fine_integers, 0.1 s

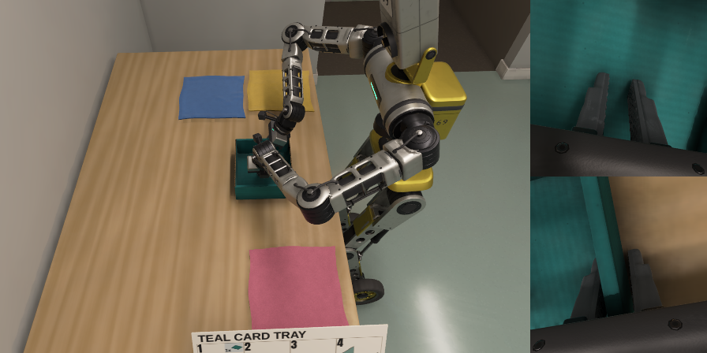R 417 -125 21, 48 -1 -88, -3 -100 0, 20. L 428 -15 17, 0 -35 -94, -100 2 0, 20. Base. Camera 485 864 1128, -4 -61 -79, -100 7 0
41663,-12498,2122,30381,-493,7808,1963,42837,-1542,1733,19991,-20480,3705,1966,0,0,0

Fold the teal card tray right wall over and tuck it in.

41928,-12709,2208,30206,-463,8304,2465,42808,-1445,339,20041,-20488,3554,1965,-4,-2,1
